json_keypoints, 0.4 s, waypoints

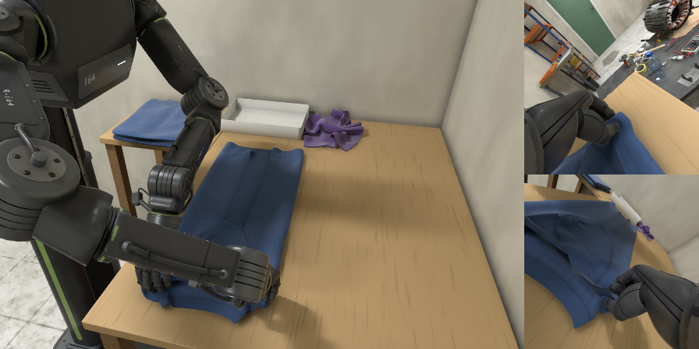R 503 -240 25, 0 0 -100, 1 100 0, 0, tips 14 37 101, 17 50 105, 4 50 105, -11 45 102, -23 46 92. L 301 -243 25, 0 0 -100, 1 100 0, 0, tips 15 -39 101, 18 -52 106, 4 -50 104, -11 -45 102, -23 -47 91. Base. Camera 629 -700 612, -19 82 -54, 97 23 0
{"right": {"points": [503.3, -239.8, 144.7, 503.3, -250.0, 24.7, 503.5, -229.6, 24.7], "thumb": [13.8, 37.2, 101.5], "index": [17.5, 50.4, 105.1], "middle": [4.3, 50.1, 104.5], "ring": [-11.0, 45.3, 102.1], "little": [-23.0, 46.2, 92.0]}, "left": {"points": [301.2, -243.3, 144.7, 300.9, -232.8, 24.8, 300.6, -252.8, 24.7], "thumb": [14.5, -38.8, 101.3], "index": [17.8, -51.7, 105.6], "middle": [4.2, -49.8, 104.4], "ring": [-10.9, -45.2, 101.9], "little": [-23.3, -46.8, 91.4]}, "base": [0.0, 0.0, 0.000]}

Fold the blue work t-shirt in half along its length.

{"right": {"points": [503.8, -265.6, 148.2, 503.6, -275.4, 28.2, 503.8, -255.4, 28.2], "thumb": [18.1, 66.9, 81.2], "index": [16.5, 27.0, 93.8], "middle": [3.8, 39.9, 100.0], "ring": [-10.9, 44.6, 101.8], "little": [-22.9, 47.1, 92.0]}, "left": {"points": [300.8, -269.4, 147.6, 300.2, -257.0, 27.8, 300.0, -276.9, 27.4], "thumb": [18.2, -68.1, 80.5], "index": [16.8, -27.9, 93.9], "middle": [4.2, -38.8, 99.3], "ring": [-10.8, -44.6, 101.6], "little": [-23.3, -45.8, 91.4]}, "base": [-0.1, -0.3, 0.000]}
